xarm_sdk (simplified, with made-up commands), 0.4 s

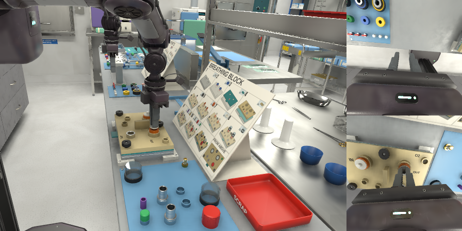R 472 -72 947, 0 0 -100, 22 -98 0, 8. L 368 388 1021, 0 0 -100, 0 -100 0, 27. Base. Camera 297 -837 1321, 27 87 -40, 96 -28 6
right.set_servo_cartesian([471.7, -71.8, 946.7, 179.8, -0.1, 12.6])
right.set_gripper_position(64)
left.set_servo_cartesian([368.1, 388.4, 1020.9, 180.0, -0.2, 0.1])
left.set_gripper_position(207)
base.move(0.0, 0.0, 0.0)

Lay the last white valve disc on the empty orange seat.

right.set_servo_cartesian([471.1, -71.4, 941.0, 179.8, 0.0, -20.4])
right.set_gripper_position(3)
left.set_servo_cartesian([367.9, 388.7, 1020.8, 180.0, -0.2, 0.1])
base.move(0.1, 0.1, 0.0)
